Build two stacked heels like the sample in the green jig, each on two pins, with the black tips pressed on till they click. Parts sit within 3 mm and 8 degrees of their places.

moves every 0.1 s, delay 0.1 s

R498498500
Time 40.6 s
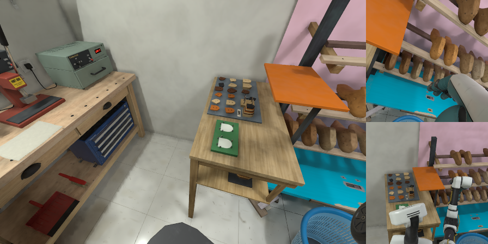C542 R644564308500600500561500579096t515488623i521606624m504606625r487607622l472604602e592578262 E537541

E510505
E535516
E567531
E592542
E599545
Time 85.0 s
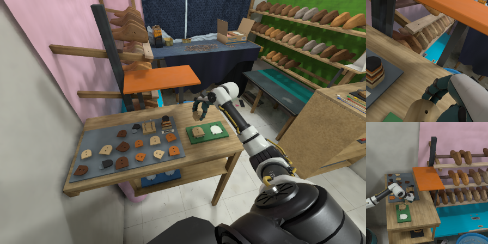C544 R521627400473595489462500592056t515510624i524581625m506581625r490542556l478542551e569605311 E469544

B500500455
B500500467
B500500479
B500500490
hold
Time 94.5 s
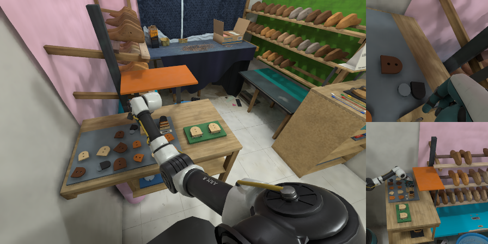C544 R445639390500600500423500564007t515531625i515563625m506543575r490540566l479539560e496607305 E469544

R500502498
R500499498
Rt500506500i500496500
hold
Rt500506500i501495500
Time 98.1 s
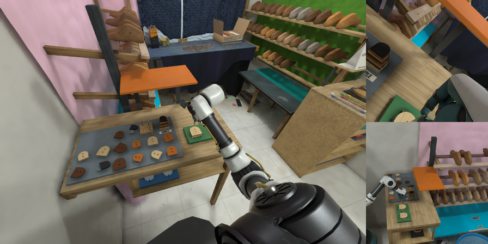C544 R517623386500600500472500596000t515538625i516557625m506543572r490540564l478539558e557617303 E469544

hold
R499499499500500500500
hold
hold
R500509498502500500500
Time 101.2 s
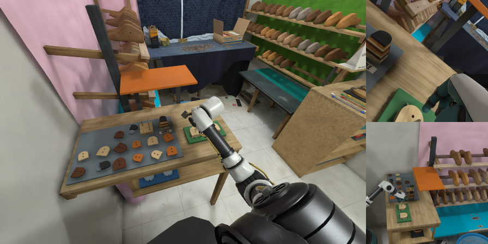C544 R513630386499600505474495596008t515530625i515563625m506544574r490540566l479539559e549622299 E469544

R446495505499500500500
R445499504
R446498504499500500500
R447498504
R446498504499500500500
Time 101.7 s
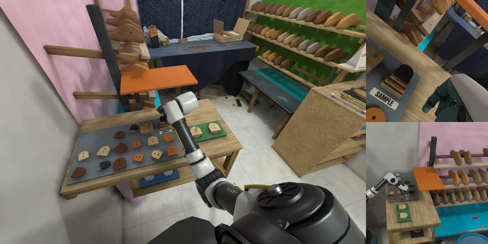C544 R488628389499600502474498596008t515530625i515563625m506544574r490540566l479539559e516620300 E469544

R447499504
R447498504
R449498504500500500500
R454498503
R466500502500500500500
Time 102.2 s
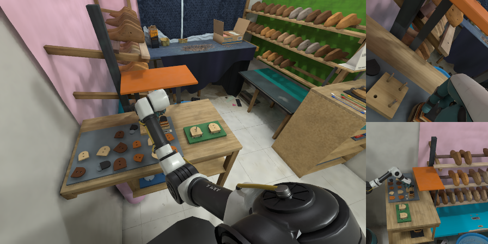C544 R462629392500600501473499596008t515530625i515563625m506544574r490540566l479539559e496611301 E469544

R480501500
R491500499500500500500
R497499499
hold
hold
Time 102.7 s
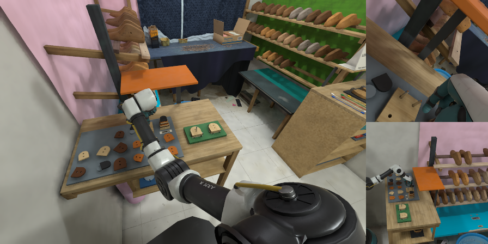C544 R454629393500600500473500596008t515530625i515563625m506544574r490540566l479539559e492608301 E469544

hold
R500507499
R500514499
R500519498
R500516498
R500514498
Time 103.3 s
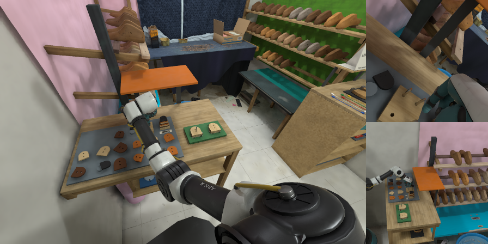C544 R454635393500600500473500596008t515530625i515563625m506544574r490540566l479539559e494610300 E469544

R500511499
R499507498
hold
R499499498
Rt500506500i500495500
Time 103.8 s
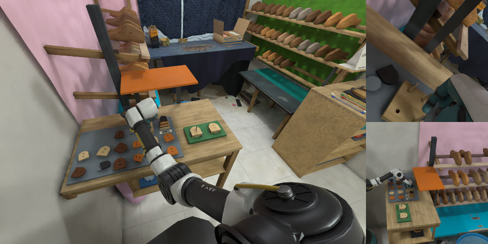C544 R454640393500600500473500596008t515530625i515563625m506544574r490540566l479539559e494611299 E469544

R500498499
Rt500506500i501495500
Rt500506500i501495500
Rt500505500i501495500
Rt500506500i501494500
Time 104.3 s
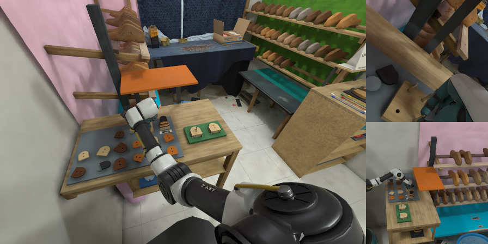C544 R454640393500600500473500596000t515538625i516556626m506544574r490540566l479539559e494611299 E469544

Rt500503499i500497499m500500499r500500499
Rt500503498i500497498m500500498r500500498l500500499
Ri500498498
Ri500500499l500500499
hold
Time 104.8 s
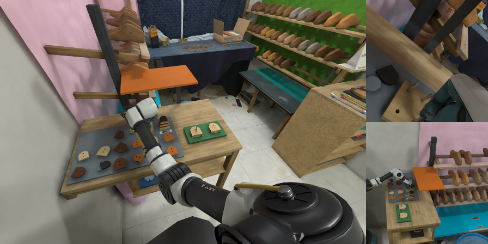C544 R454640393500600500473500596000t515536625i516553626m506544572r490540564l479539558e494611299 E469544

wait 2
R500490498
R500481498
R499471499
R501467499500501500500
R512463499500507500500
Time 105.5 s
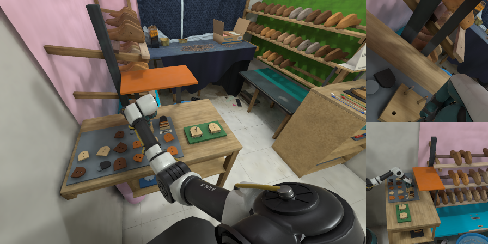C544 R454632393500600500473500596000t515536625i516553626m506544572r490540564l479539558e493608301 E469544

R526465498500513500500
R542476497500520500500
R552489497500525500500
R556499496499527499500
R557499497499527499500
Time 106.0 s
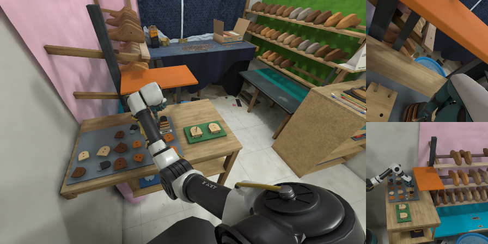C544 R472621392499600501504499600000t514536625i516553626m506544572r490540564l479539558e499612302 E469544

R557499497500528499500
R557499497500528500500
R557499496500528500500
R557498497500527499500
R551498497499525499500
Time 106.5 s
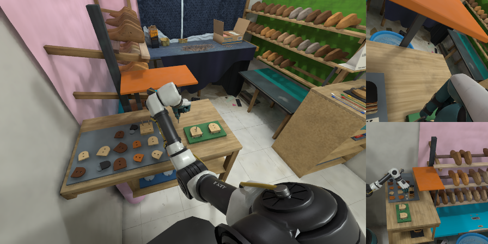C544 R501622390499600501550500587000t514536625i516553626m506544572r490540564l479539558e513616305 E469544

R544500497499522499500
R530506497500515499500
R516510498500508499500
R505507498
hold
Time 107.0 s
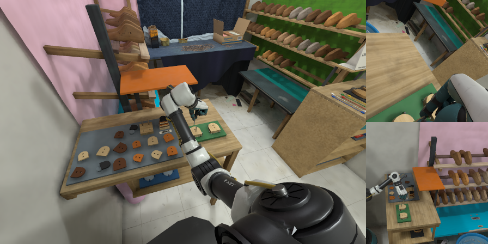C544 R517624390500600500572500570000t514536625i516553626m506544572r490540564l479539558e521617307 E469544

hold
hold
hold
R500509499503500498500
R500518499505500496500
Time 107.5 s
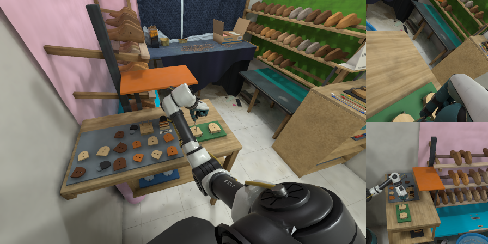C544 R518626390501600501572498569000t514536625i516553626m506544572r490540564l479539558e522618306 E469544

R499521498505500496500
R499515498
R499512499502500499500
R500509499
R500505499
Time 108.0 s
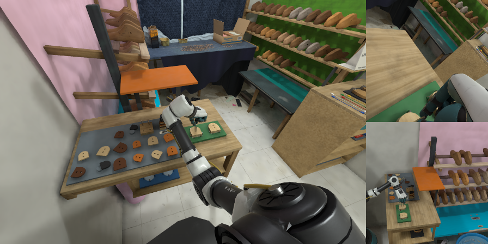C544 R518635390505600506572492569000t514536625i516553626m506544572r490540564l479539558e522622301 E469544

hold
hold
hold
R500501498t502506498i500500498m500500498r500501498l500501499
R500504498t502505499i500500499
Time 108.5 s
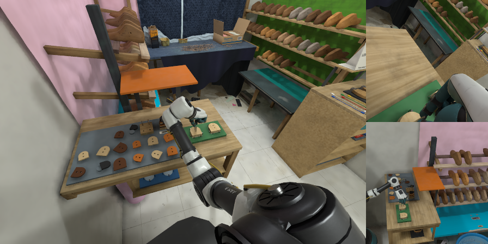C544 R518636390505600506572492569000t515537625i516555626m506544572r490540564l479539558e522622300 E469544

R500504499t500501500i500499500m500499500r500499500l501500500
Rt499497501i500499501m500500502r500499501l500499501
Rt499495500i500501500
R499498498t500494500i500503500
Rt500492499i499509499m500500501r500500501l500500501
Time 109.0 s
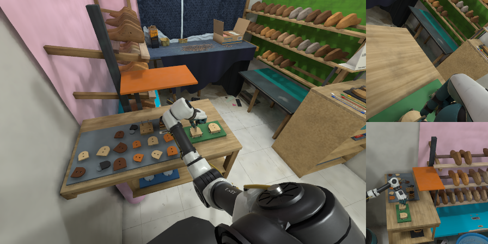C544 R518637390505600506572492569002t515533625i516557626m506544573r490540564l478539558e522622300 E469544

Rt500497499i499507499m500500501r500500502
Rt500499500m500500501
Ri500501500
R500498499t500501500
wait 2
R499487499
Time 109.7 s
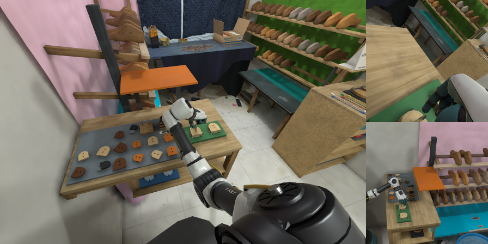C544 R518637390505600506572492569008t515531624i515563626m506544574r490540566l478539559e522622300 E469544

R496476499500498500500
R483473499500491501500
R468482499499483501500
R455490500499476501500
R449495501499473500500
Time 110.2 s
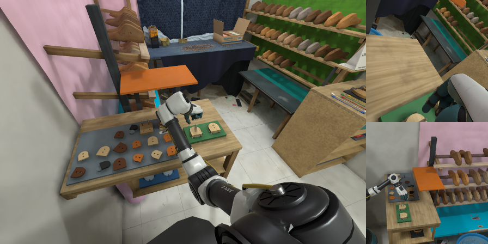C544 R507629391503600506556494583008t515531624i516563626m506544574r490540566l478539559e515620301 E469544

R445498501499471500500
R445499501498471501500
R445498502498470501500
R447498502499471501500
R446498501499471501500
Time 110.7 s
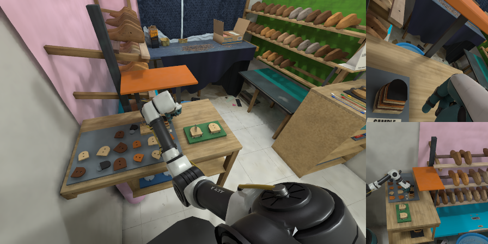C544 R479628393500600503508497600008t515531624i516563626m506544574r490540566l478539559e503616300 E469544

R446499501499471500500
R446498501499471500500
R447498501499471500500
R453498501499475500500
R461499500499479500500
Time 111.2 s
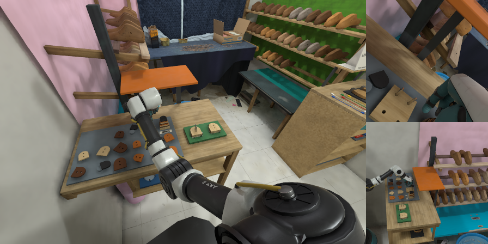C544 R453628394500600501460499592008t515531624i516563626m506544574r490540566l478539559e494607303 E469544

R473500500499485500500
R484501499500491501500
R492501499500496501500
hold
hold
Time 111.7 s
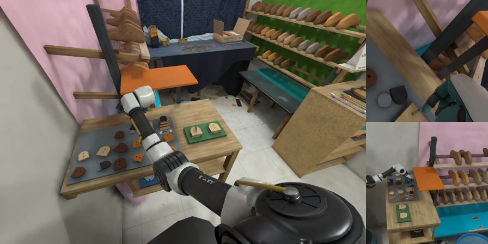C544 R445629394500600500446500584008t515531624i516563626m506544574r490540566l478539559e491603306 E469544

hold
R497505507
R495511515
R494516517
R496516513
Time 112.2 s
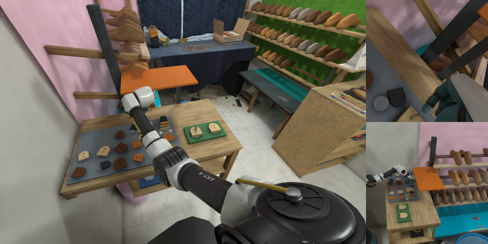C544 R443634399500600499446500584008t515531624i516563626m506544574r490540566l478539559e491599309 E469544

R497516506
R499513501
R499508498
R500502498
hold
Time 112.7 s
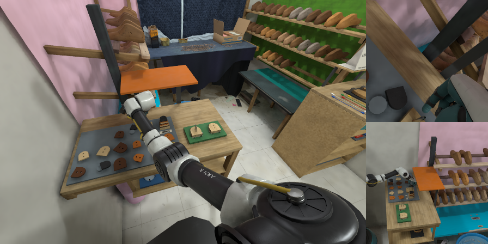C544 R443640401500600500446500584008t515531624i516563626m506544574r490540566l478539559e492598310 E469544

Rt500504500i500495500
hold
Rt500504500i500494500
Rt500504500i501494500
Rt500504500i501494500
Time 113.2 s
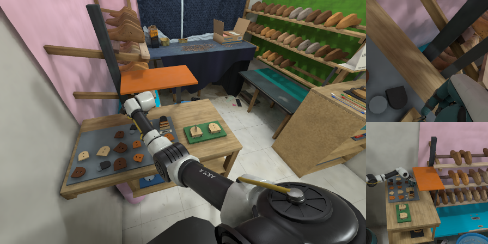C544 R443640401500600500446500584000t515535624i516556626m506544574r490540566l478539559e492598310 E469544

Rt500504500i501494499
Rt500502499i500496498
Ri500497499m500500499r500500499
Rm500500498l501500499
Rr500501498
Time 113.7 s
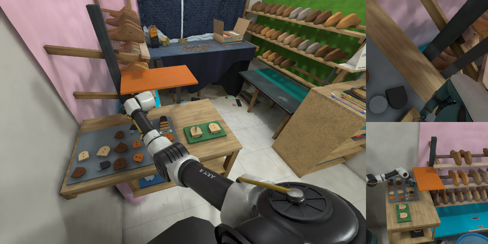C544 R443640401500600500446500584000t515536624i516554626m506544573r490540565l479539559e492598310 E469544

hold
hold
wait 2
R500498498
hold
hold
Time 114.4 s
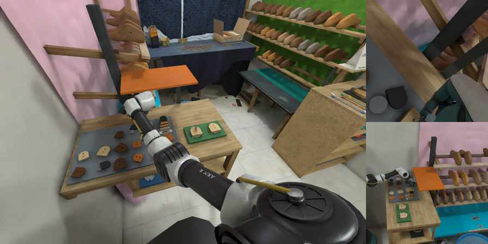C544 R443640401500600500446500584000t515536624i516554626m506544572r491541564l479539558e492599310 E469544

R500489498
R500480496
R503473488
R507472477
R513468468500501499500
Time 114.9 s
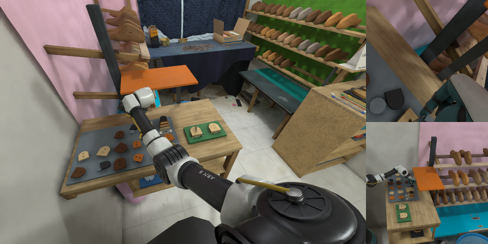C544 R444632397499600500446500584000t515536624i516554626m506544572r491541564l479539558e492602307 E469544

R521465465500503499500
R536474475500507500500
R550486489499511500500
R559495500499515499500
R560498503499516499500
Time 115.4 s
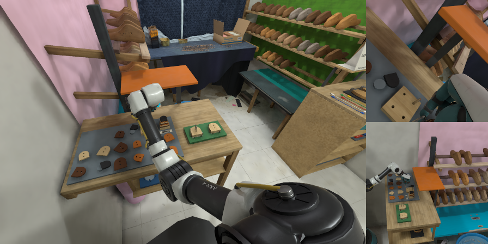C544 R463621388499600500459499591000t515536624i516554626m506544572r491541564l479539558e499612302 E469544

R560499503499516499500
R558498503500515500500
R558498502500515500500
R559498502500516499500
R559498503500516499500t501502500m500500499l500501499
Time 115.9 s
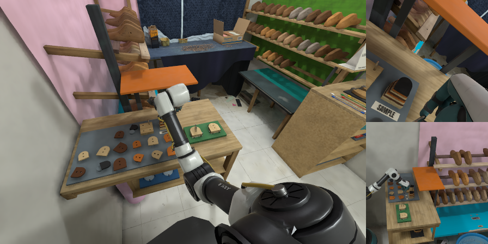C544 R493622389500600500486500599000t515536624i516554626m506544572r491541564l479539558e519619304 E469544

R559498503500515500500
R559498503500515500500
R558498503500515500500
R558498503500516499500
R558498502499516499500
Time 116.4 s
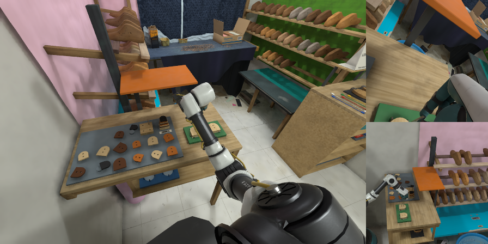C544 R523622391500600500513500599000t515536625i516554626m506544571r491541563l479540557e548618306 E469544

R555498502499515500500
R551499502500513500500
R535505501501509500500
R520509500500506499500
R506508500
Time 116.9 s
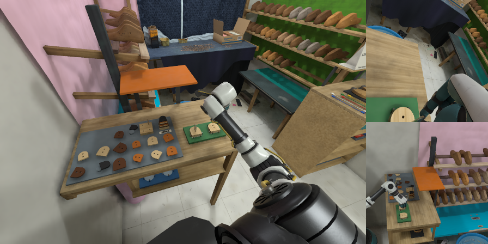C544 R544624392500600500532500595000t515536625i516554626m506544571r491541563l479540557e570610304 E469544

R500502500
R499499499501500500500
hold
R500498499
hold
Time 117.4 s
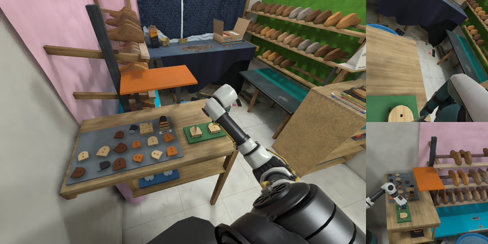C544 R545625392500600500533500594000t515536625i516554626m506544571r491541563l479540557e572610304 E469544

R499504500
R499515500503500499500
R499521500504500499500
R499519499503500499500
R499512499
